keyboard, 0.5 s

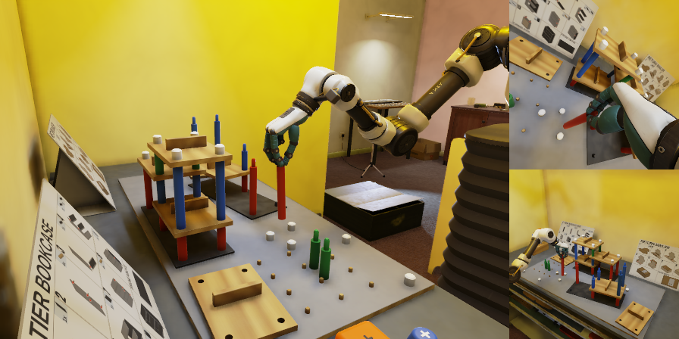R 72 237 847, -1 100 -1, -96 -1 -27, 0, tips 15 39 124, 24 52 125, 5 55 125, -10 43 56, -22 42 51. Base. Camera 450, 0 30 96, 100 -1 0

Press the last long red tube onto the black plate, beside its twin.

> d1 f8 w113 e1 x1
